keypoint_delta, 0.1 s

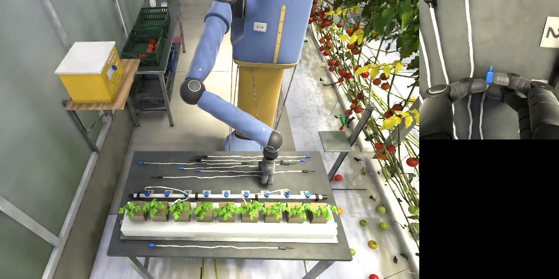R 263 1275 779, 0 100 0, -3 0 -100, 3, tips 0 -15 157, 15 14 159, -15 5 159. Base. Camera 2056, -3 77 64, 100 4 0

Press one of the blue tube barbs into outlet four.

R500498501500500496500501505t500504498i500496499m500497499 B500500500
